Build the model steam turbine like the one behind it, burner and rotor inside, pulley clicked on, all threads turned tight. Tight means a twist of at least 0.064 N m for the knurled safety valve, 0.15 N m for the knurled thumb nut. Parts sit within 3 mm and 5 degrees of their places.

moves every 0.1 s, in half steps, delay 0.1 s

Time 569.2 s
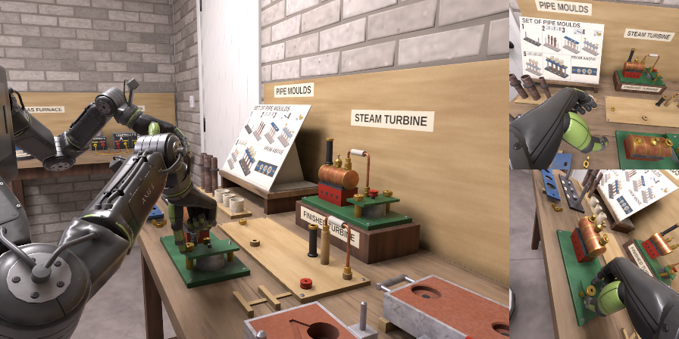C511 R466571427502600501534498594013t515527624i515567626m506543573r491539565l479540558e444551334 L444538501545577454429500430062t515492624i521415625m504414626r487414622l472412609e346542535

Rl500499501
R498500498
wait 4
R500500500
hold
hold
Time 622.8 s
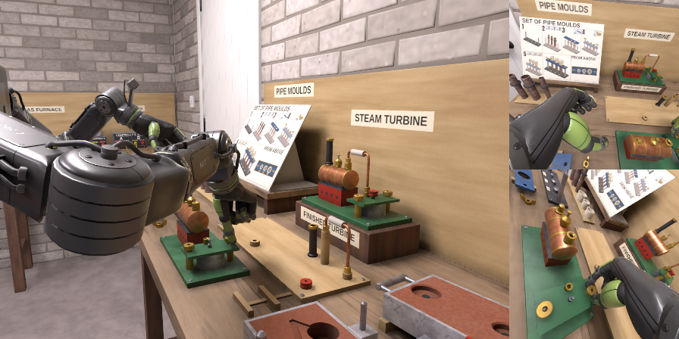C511 R486571436501600502534498594000t503536624i527556626m506545570r490541563l479539556e460526338 L444538501545577454429500430062t515492624i521415625m504414626r487414622l472412609e346542535

Rt509505499i495495497
Rt510506498i495494497
Rt510507498i494493497
Rt510508497
Rt509509497i495492497
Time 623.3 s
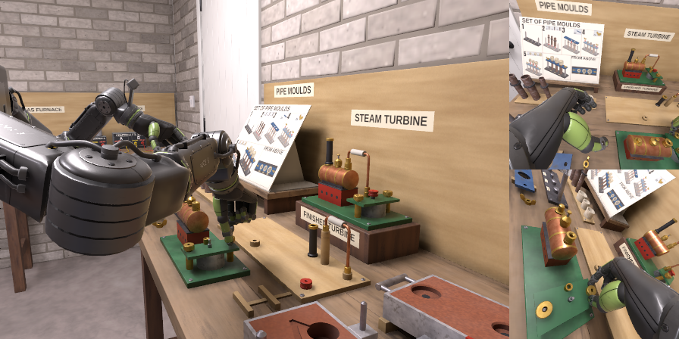C511 R486571436501600502534498594005t509532625i520561626m506545570r490541563l479539556e460526338 L444538501545577454429500430062t515492624i521415625m504414626r487414622l472412609e346542535

Rt509510497
hold
Rt503498500i499502500
Rt502495500i499505500
Rt500495500i500504500
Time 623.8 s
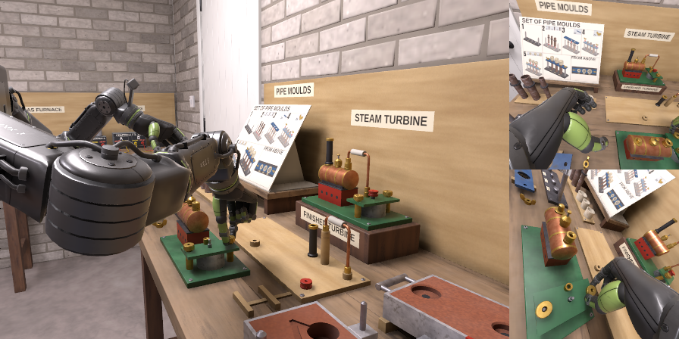C511 R486571436501600502534498594010t516529625i515564626m506545570r490541563l479539556e460526338 L444538501545577454429500430062t515492624i521415625m504414626r487414622l472412609e346542535

Rt493497500i505502500
Rt487502500i511498500
Rt485506500i513494500
Rt490508500i509493500
Rt498509499i502492499
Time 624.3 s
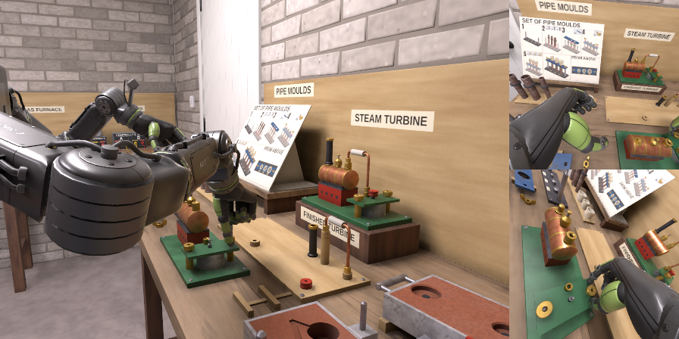C511 R486571436501600502534498594008t502530625i527562626m506545570r490541563l479539556e460526338 L444538501545577454429500430062t515492624i521415625m504414626r487414622l472412609e346542535

Rt506510499i497491498
Rt509510498i495490497
Rt509505500i496493498
Ri496494498
Rt509505499i495494498
